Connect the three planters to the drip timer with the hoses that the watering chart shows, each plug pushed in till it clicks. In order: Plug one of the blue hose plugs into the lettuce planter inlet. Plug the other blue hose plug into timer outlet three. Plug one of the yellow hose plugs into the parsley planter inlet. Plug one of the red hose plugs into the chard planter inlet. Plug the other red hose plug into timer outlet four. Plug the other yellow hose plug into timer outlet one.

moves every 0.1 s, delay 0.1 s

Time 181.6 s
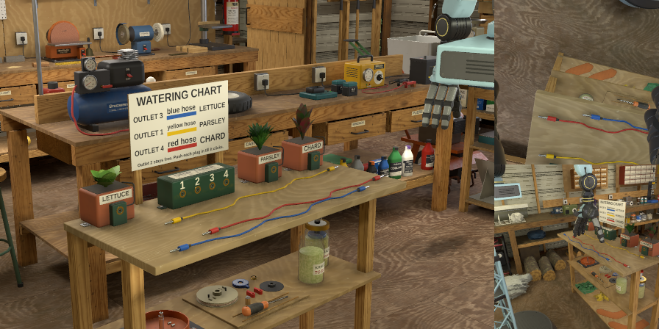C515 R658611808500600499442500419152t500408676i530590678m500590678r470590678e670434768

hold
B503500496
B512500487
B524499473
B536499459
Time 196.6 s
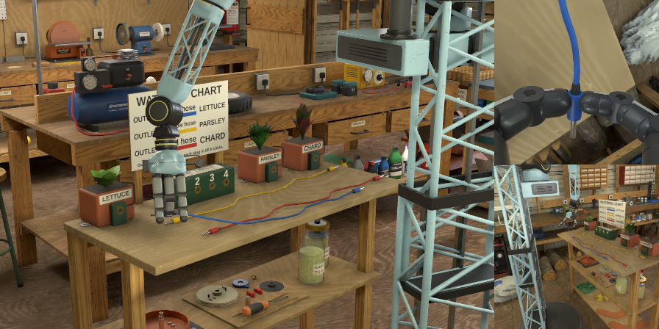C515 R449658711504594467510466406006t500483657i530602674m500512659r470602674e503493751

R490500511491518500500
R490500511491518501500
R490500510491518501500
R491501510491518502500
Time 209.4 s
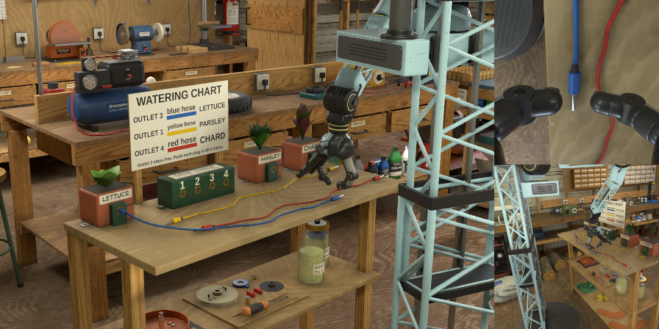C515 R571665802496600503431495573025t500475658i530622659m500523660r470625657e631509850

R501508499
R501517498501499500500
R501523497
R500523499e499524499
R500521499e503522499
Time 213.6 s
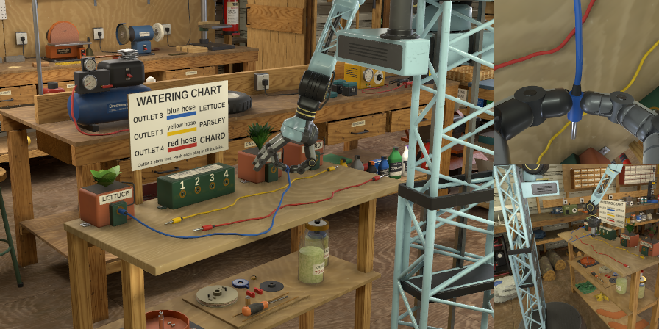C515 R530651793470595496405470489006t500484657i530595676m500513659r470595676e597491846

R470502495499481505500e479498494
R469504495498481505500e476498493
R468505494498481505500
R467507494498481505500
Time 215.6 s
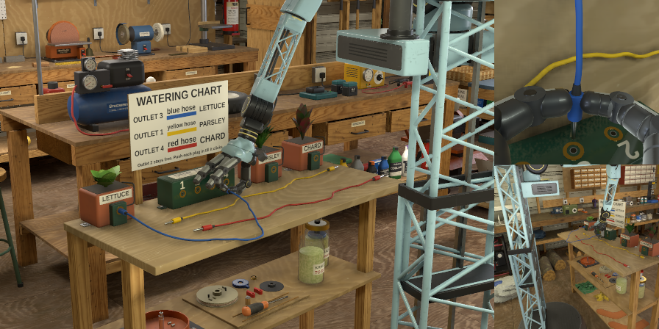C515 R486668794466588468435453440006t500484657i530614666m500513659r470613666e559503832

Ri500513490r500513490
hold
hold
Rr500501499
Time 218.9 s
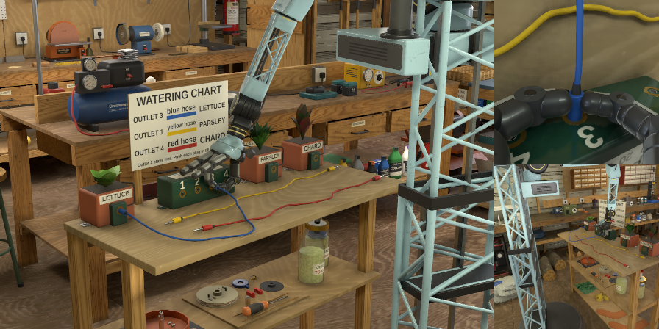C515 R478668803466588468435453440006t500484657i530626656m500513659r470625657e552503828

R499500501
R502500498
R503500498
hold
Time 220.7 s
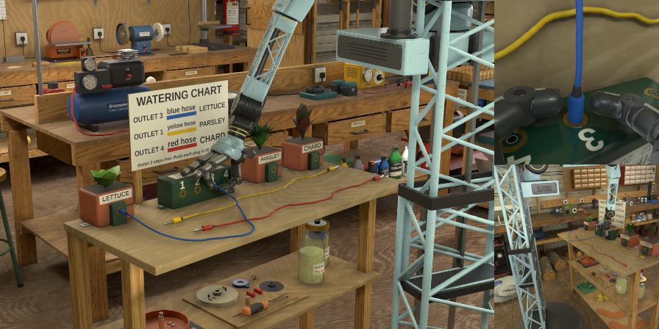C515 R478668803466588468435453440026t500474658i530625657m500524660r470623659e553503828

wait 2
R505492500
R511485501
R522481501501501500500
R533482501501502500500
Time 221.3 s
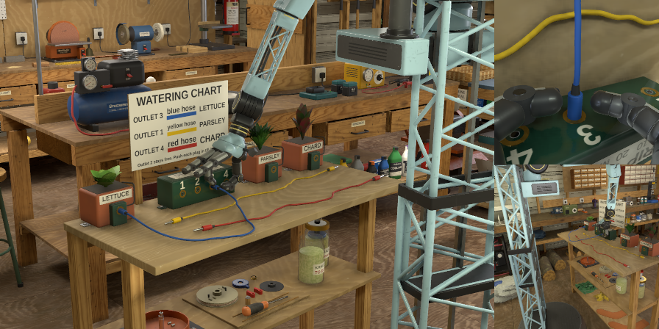C515 R481665803465588468435453440025t500475658i530625657m500523660r470623659e557498830

R542485500501503499500
R548488499501504498500
R553490498501505498500
R555491499501505498500
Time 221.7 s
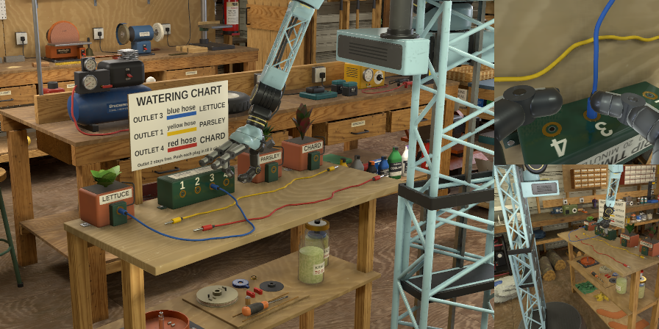C515 R498659802465590472432455442025t500475658i530625657m500523660r470623659e571491837

R557492503501508497500
R557493507502510496500
R555494513503514494500e538487510
R552495518504516493500e533486507
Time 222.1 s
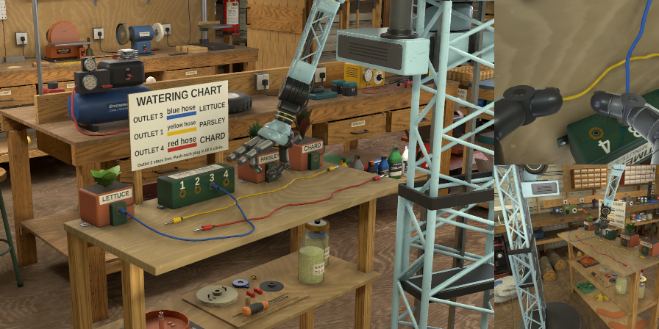C515 R521656804466592479423460450025t500475658i530625657m500523660r470623659e590487843

R547497520503518492500e526486504
R542497522503518492500e518486501
R537498523503518491500e510485499
R535498524503518491500e503485497
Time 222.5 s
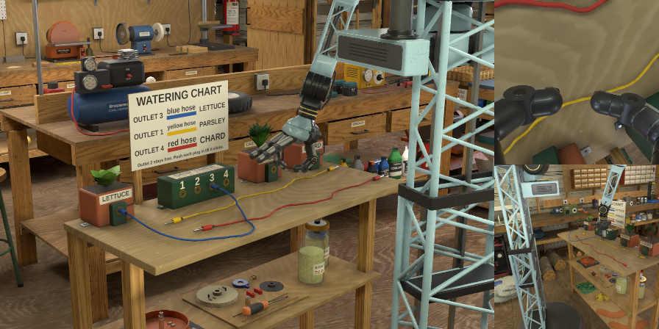C515 R540654813472595491409470470025t500475658i530625657m500523660r470623659e599482844

R532499525502517491500e496485495
R530499526501518491500
R528500526501518491500
R527500526501518491500
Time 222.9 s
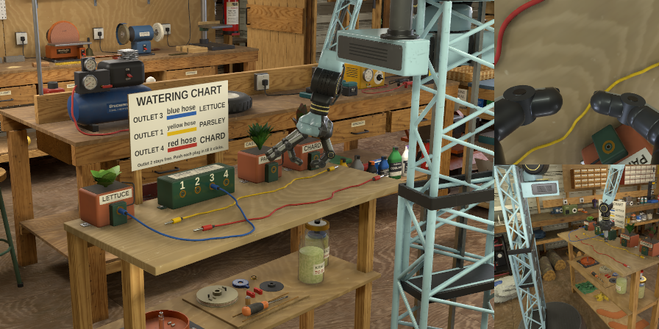C515 R553654823482598499402482494025t500475658i530625657m500523660r470623659e598476843

R526501525500517491500
R526501526499517491500
R526501527499517491500
R526501526498517491500
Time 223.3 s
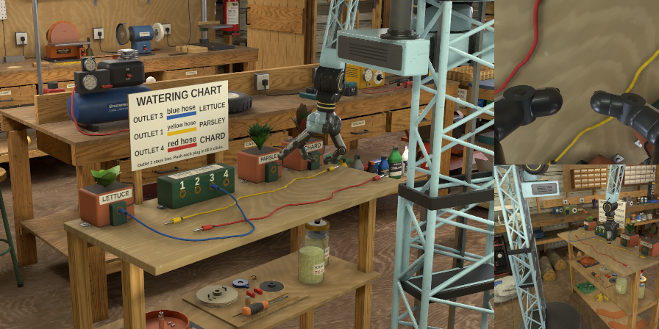C515 R565654833494600501402494518025t500475658i530625657m500523660r470623659e587471838

R525501526498516492500
R523502526498515493500
R525504527497515493500
R526504529497515493500
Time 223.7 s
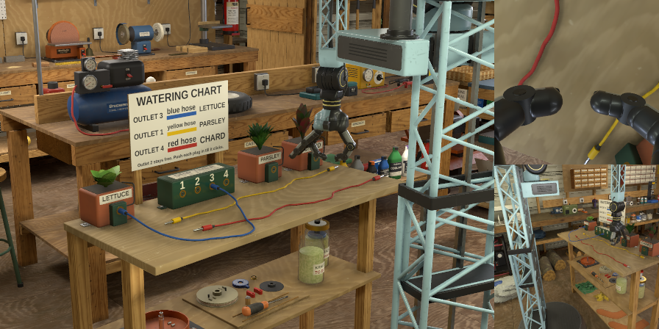C515 R575655844503600498408504540025t500475658i530625657m500523660r470623659e565472829

R527505531497515493500
R529507531497514493500
R530510532497512494500
R529513531497510495500
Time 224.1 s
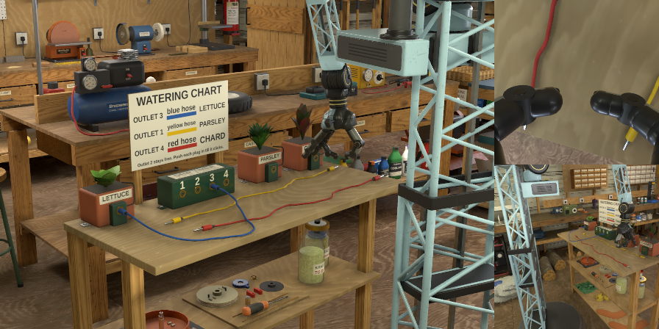C515 R587657856511599491420514558025t500475658i530625657m500523660r470623659e552485824

R527514530498508496500
R525514528499506497500
R520511523499504498500
R514509516499503499500e505518506
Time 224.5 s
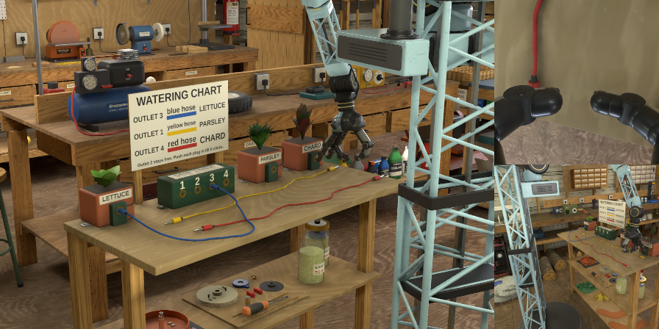C515 R597663868515598486427520565025t500475658i530625657m500523660r470623659e554497828

R507505509
hold
hold
hold
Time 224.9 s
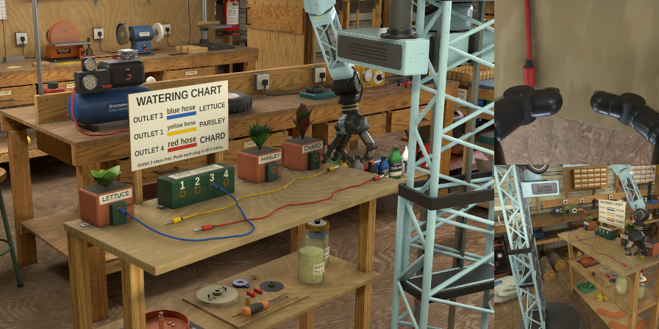C515 R600664871515598485429521567025t500475658i530625657m500523660r470623659e554500829

hold
R497505504
R494511507
R495516506
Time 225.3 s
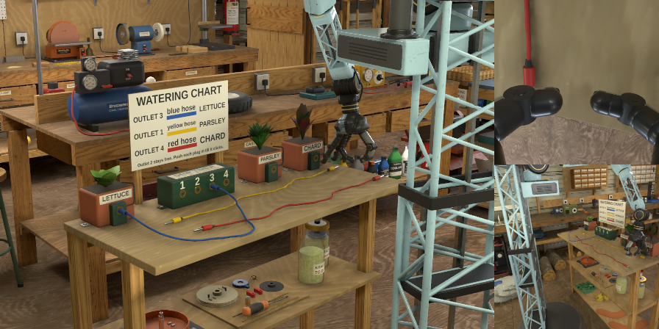C515 R599666872515598486428521567025t500475658i530625657m500523660r470623659e554502829

R498517502
R503513497
R506507494
R510502489
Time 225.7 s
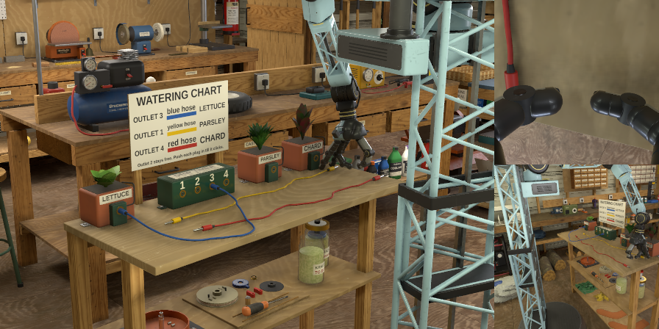C515 R599671872515598485428521567025t500475658i530625657m500523660r470623659e555506830

R514500486e504493502
R518500482r500502498e507493504
R519500480
R521500478
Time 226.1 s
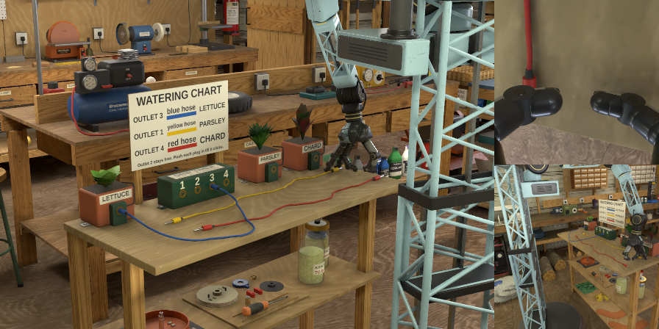C515 R605672866515598486428520567025t500475658i530625657m500523660r470623658e559503832

R523500476r500503497
R524500476r500502498
R522498477
R515489484500501500500r500503497e513484505
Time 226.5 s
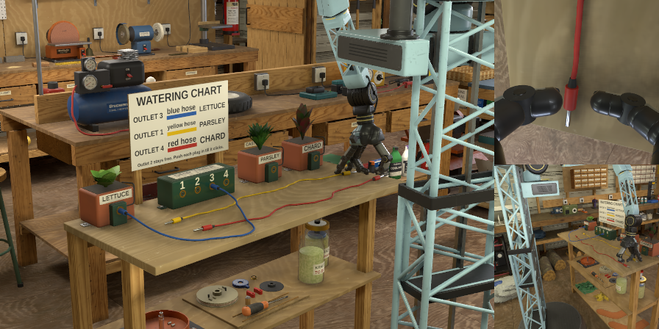C515 R614672856515598486428520567025t500475658i530625656m500523660r470623659e568498836

R506480494501502500500e506477500
R489480508503506503500e505477499
R476487517505510506500e509481501
R467494525508513508500
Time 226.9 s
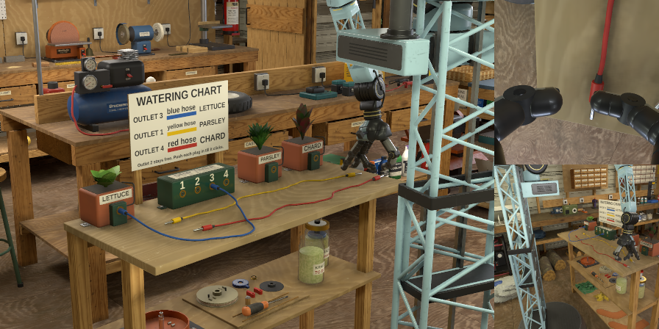C515 R613665856511599489432516571025t500475658i530625657m500523660r470622659e571489837

R465498527509514508500
R468501524509513507500
R473501521508511506500
R479501516506508504500
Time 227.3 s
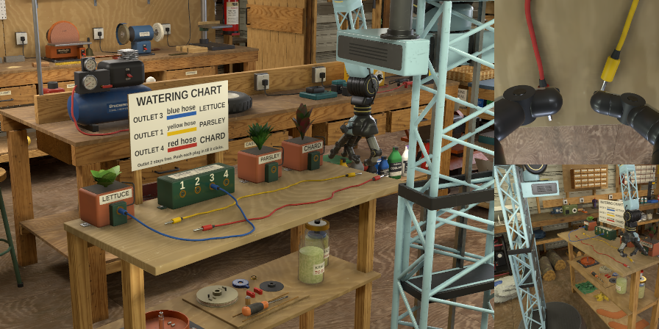C515 R600665866501600499445501584025t500475658i530625657m500523660r470622659e581485840

R486500511504506503500
R492501505e516498505
Re512499504
R500500500501500501500e506499502
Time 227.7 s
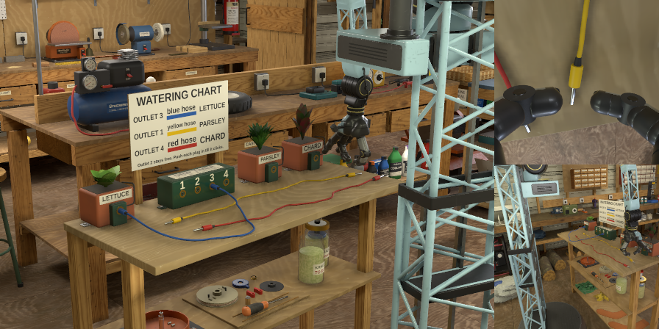C515 R595665870498600504451496587025t500475658i530625657m500523660r470622659e585484841

Re504498501
hold
hold
R498508500500503500500
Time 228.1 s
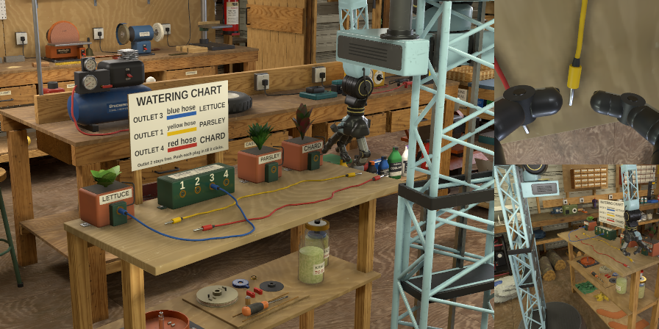C515 R595665870497600505451494587025t500475658i530625657m500523660r470622659e586483841

R495516499500506500500
R494523498500506500500
R495523499500504500500
R498521499
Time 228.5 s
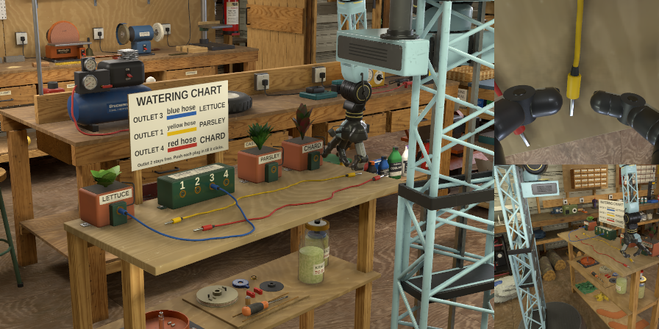C515 R593672869498600505457495590025t500475658i530625657m500523660r470622659e586491843

R499516500500501500500
R500510500
hold
hold
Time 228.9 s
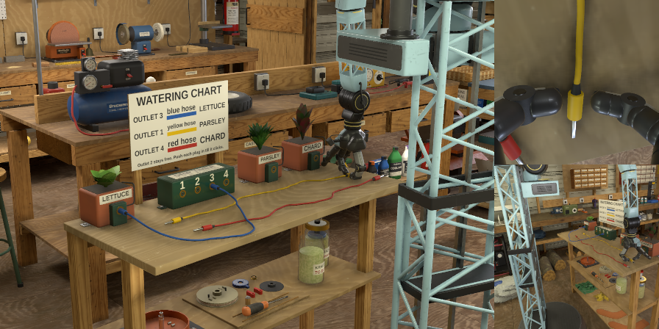C515 R593677869498600504459495591025t500475658i530625657m500523660r470622659e586495843

hold
Rt500503500m500496500r500502498
Rt500504500m500495500
Rt500504500m500495500
Rt500504501m500495500r500503497
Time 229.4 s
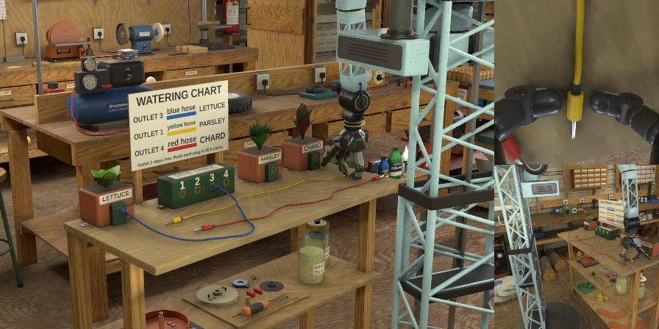C515 R593677869498600505459495591019t500477657i530625657m500519660r470621660e586495843

Rm500495500
Rt500503500m500495500
Rt500504500m500495500
Rt500503498i500499501m500494497
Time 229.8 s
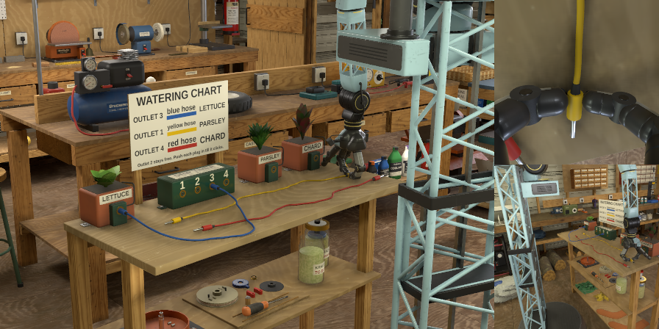C515 R593677869498600505459495591011t500480658i530625657m500515661r470621661e586495843

Rt500510494i500494505m500482488r500500499
Rt500517489i500493506m500472479r500497503
R500497500t500519488i500492506m500470477r500494505
R500492500t500520487i500492506m500469478r500494505
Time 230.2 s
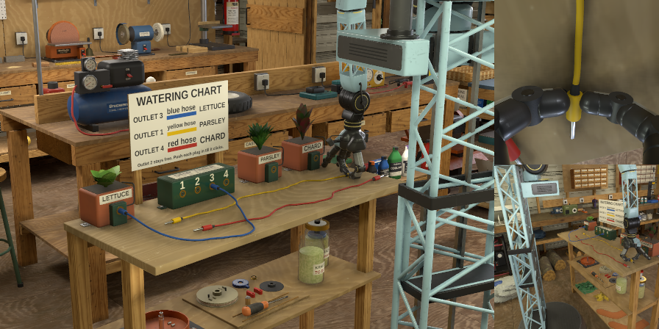C515 R593678869498600505459495591007t500482657i530619661m500512658r470617664e586495843

R499485499501499501500i500492506m500470479r500493505
R497480497501496501500i500492505
R497477496502494501500i500492505r500496503
R494478494502492501500t500520487i500492505r500495503e556478508
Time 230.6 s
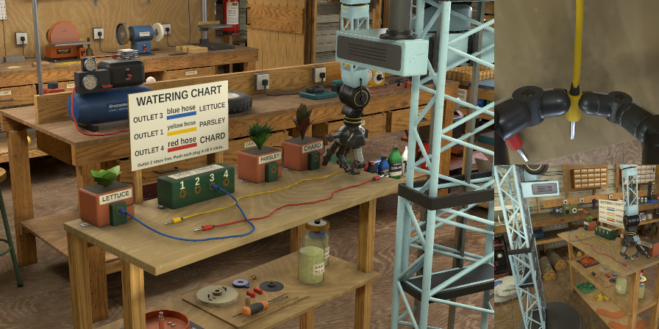C515 R592671869497600506455494589006t500482657i530609668m500512659r470610669e597487845

R494478494503492502500i500492505r500497502e555481506
R493478494503491502500i500492505e538482501
R489479492503489503500i500493504r500498501e542487501
R486478490504485504500e548489500
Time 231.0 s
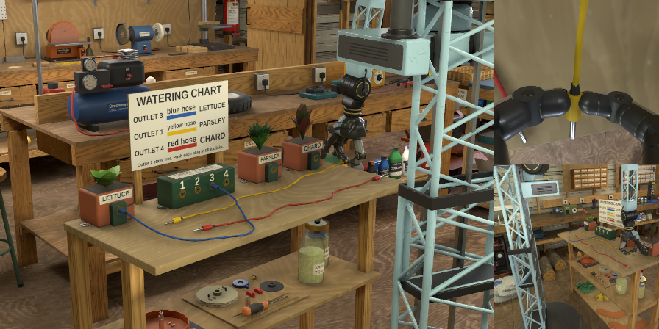C515 R589663866494599510445489583006t500482657i530600674m500512659r470607671e616480846

R488483488505482505500
R487487489505481505500i500499500r500498501
R485490489505482506500
R485493489504482506500i500499500r500497501
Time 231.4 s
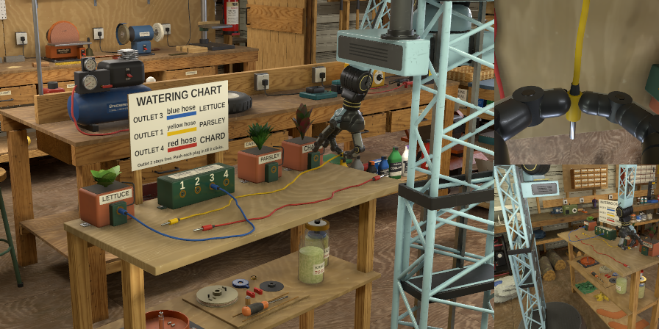C515 R583656862486598514428480566006t500482657i530596676m500512659r470604673e633479846

R487496488504482507500
R487497490504481507500i500498500r500497501
R487498489503481507500r500495502
R487498490502481507500
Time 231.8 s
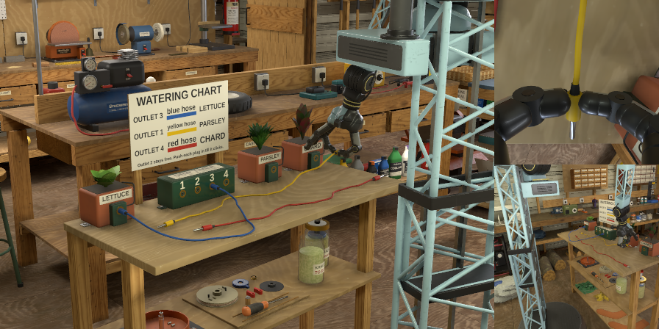C515 R577654858474595514415470544006t500482657i530594676m500512659r470600674e644483845

R487499490502482507500m500470479r500496502
R487500490502482507500
R487500490501482507500
R486500490501481508500
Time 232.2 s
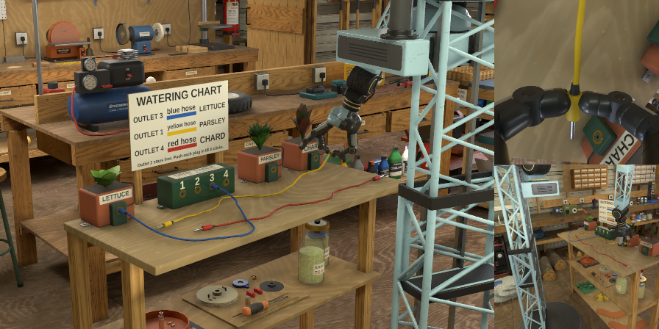C515 R572654854462592508410461519006t500482657i530594676m500512659r470595676e650487845

R486501490500481508500
R487502489500482507500
R486501490500482507500
R485502490499482507500
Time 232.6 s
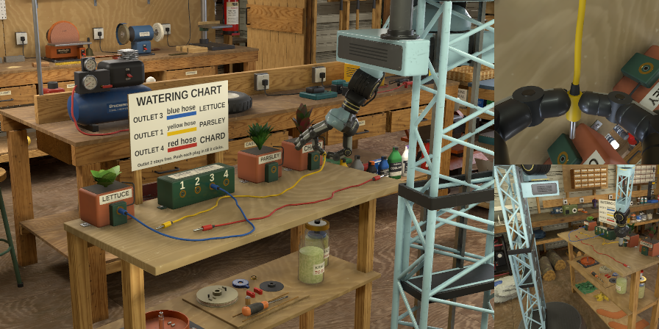C515 R566654849452588498412452496006t500482657i530594676m500512659r470595676e654492845

R485503490498481507500
R485503490498481507500e495515503
R484505489497481507500e491517504
R482506489497482507500e489517504
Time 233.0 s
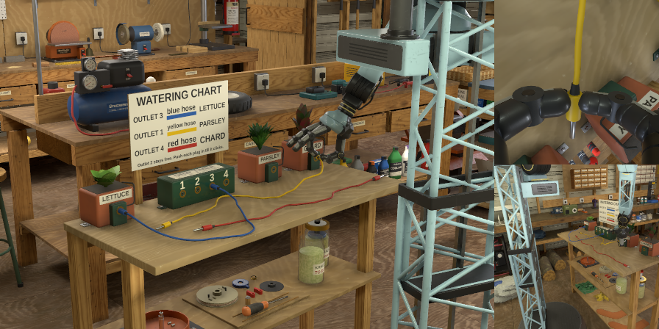C515 R559655845446583483422444474006t500482657i530594676m500512659r470595676e652498846

R481508488497482507500
R480511486496482506500
R476516487496482506500
R472522487496483505500
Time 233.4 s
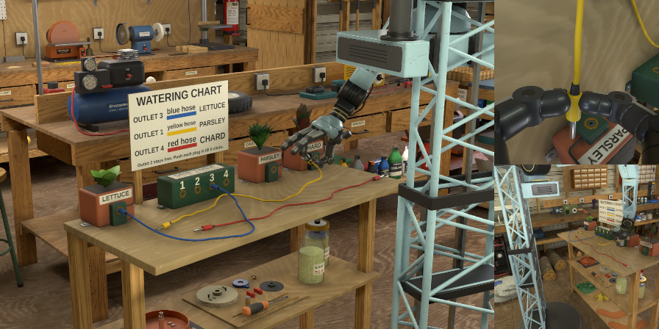C515 R552658839446576465436435458006t500482657i530594676m500512659r470595676e644508848

R471522495497487504500
R472518505498491502500
R478512512499496501500
R484508512
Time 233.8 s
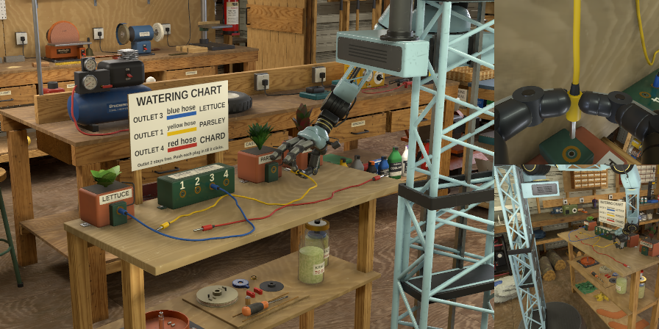C515 R540666839449572453447431451006t500482657i530594676m500512659r470595676e632519850

R492504508
R497501504
hold
hold
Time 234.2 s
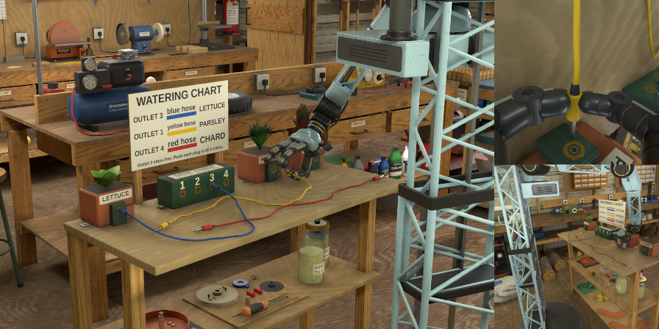C515 R537668842449572453448431451006t500482657i530594676m500512659r470595676e631521850

R500500500500500500500
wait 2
R499499501500499499500
R497499502500499498500
R495499503500499498500
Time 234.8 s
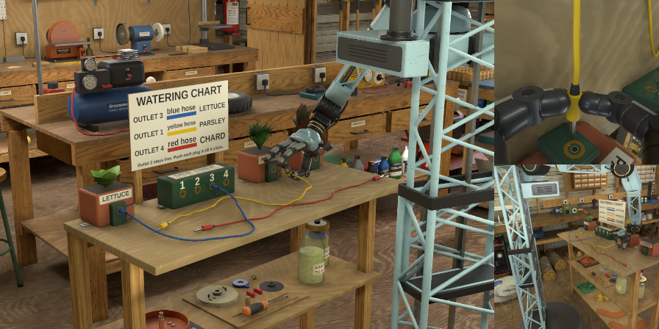C515 R537668842450572452447431450006t500482657i530594676m500512659r470595676e629520850

R495499502500498498500
R496499503500498498500
R495499504500499498500t500521486m500470480
R495500504
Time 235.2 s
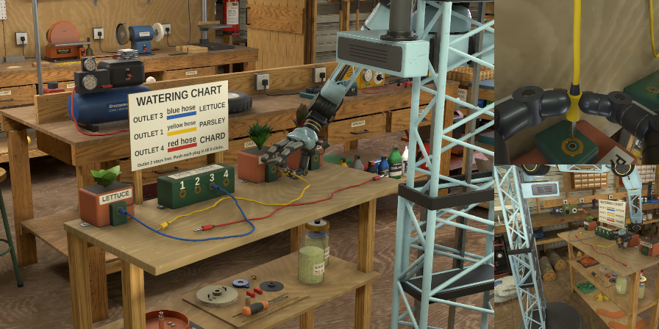C515 R535668843453574451446432449006t500482657i530594676m500512659r470595676e624519850

R495500504
R496500503e491500500
R496499504e491499500
R496500504e493500500
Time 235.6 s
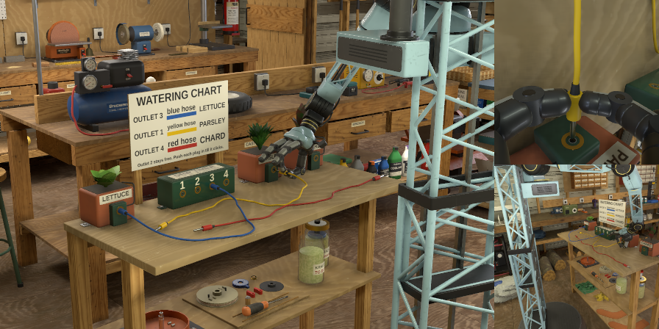C515 R534667845454574451446433449006t500483657i530594676m500512659r470595676e621519850

R498501503e497502500
R499500501
hold
hold
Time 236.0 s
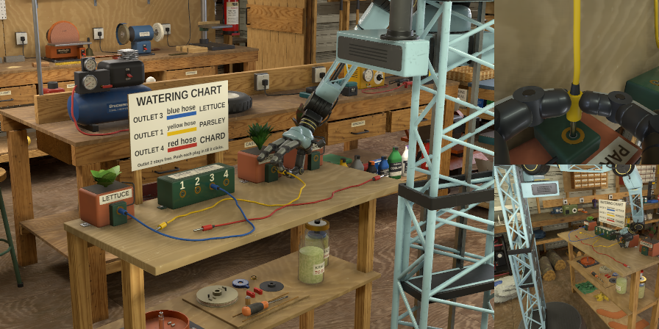C515 R533667846454574451446433449006t500483657i530594676m500512659r470595676e620519850

hold
R498500502
R495500505
R493500507
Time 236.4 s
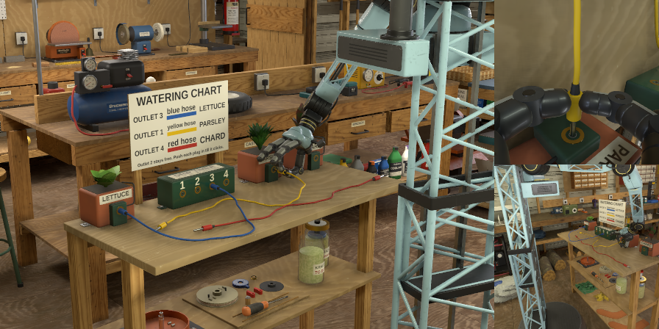C515 R532667846454574451446433449006t500483657i530594676m500512659r470595676e619520850

R493500507
R493499508
R493500506
R493500507
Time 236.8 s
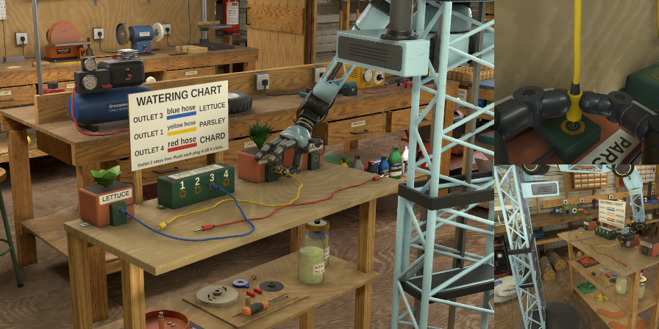C515 R530668848454574451446433450006t500483657i530594676m500512659r470595676e618521850

R492499508
R491499510t500520487m500469477
R491499510
R493500507
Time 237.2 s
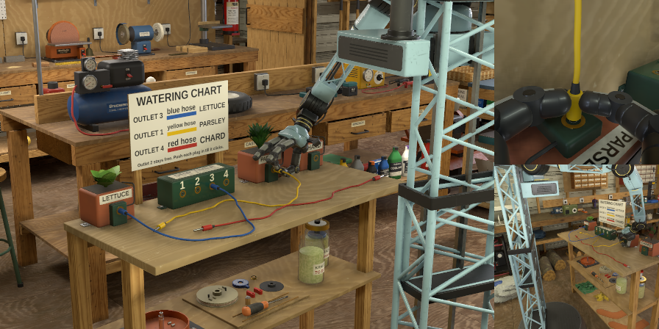C515 R528668850453574451446433450006t500483657i530594676m500512659r470595676e616521850

hold
hold
hold
R499500501
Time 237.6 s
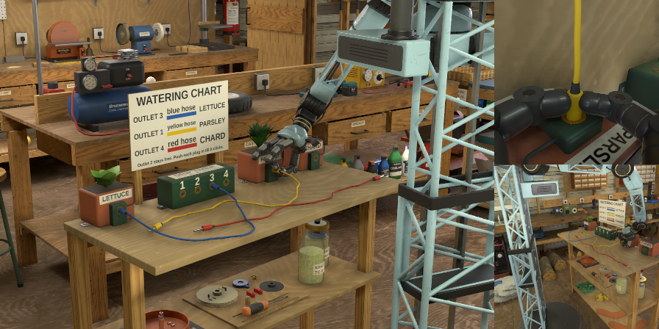C515 R528668851454574451446433450006t500483657i530594676m500512659r470595676e616522850

R502500499
R502500498
hold
hold
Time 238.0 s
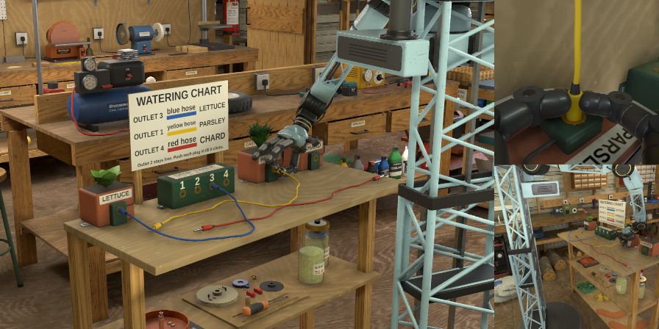C515 R528668850453574451446433449006t500483657i530594676m500512659r470595676e617521850

Rt500515491m500475484
R500500499t500505497m500490495
Rt500499500m500499500
Rm500500499
Rm500500499
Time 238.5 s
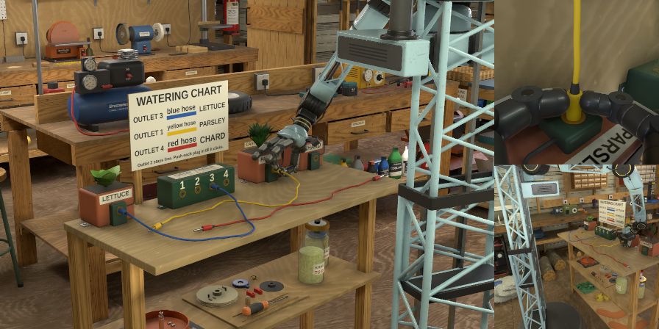C515 R528667850454574451446433449010t500481657i530594676m500514660r470595676e617521850

Rt500500499m500500499
Rt500497500i500504498m500503500r500504498
Rt500493500i500512494m500508500r500512494
Rt500490501i500516491m500511500r500518489
Rt500494500i500520488m500507500r500518489
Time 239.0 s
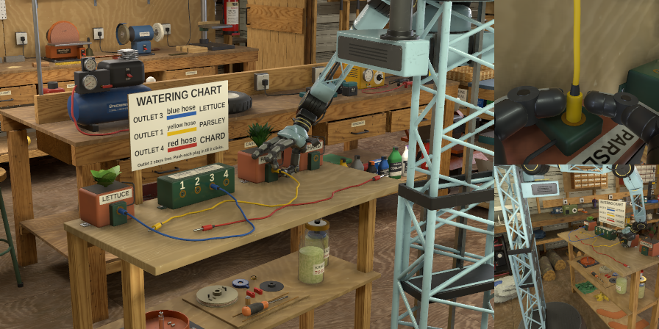C515 R529668850454574451446433449022t500475657i530604671m500521660r470606671e617521850

Rt500499500i500513492m500502500r500516489
Ri500509494r500511491
Ri500508494r500506494
R503496501t500501501i500507494r500504497
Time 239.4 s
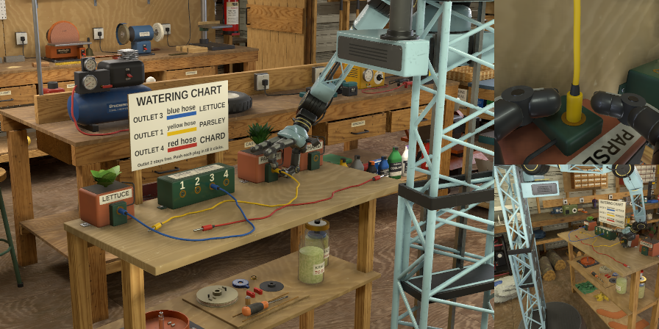C515 R528668850454574451446433449026t500474657i530620661m500523659r470620661e617521850

R509490504
R517484506501502499500
R526481506502507497500
R532481505504512496500
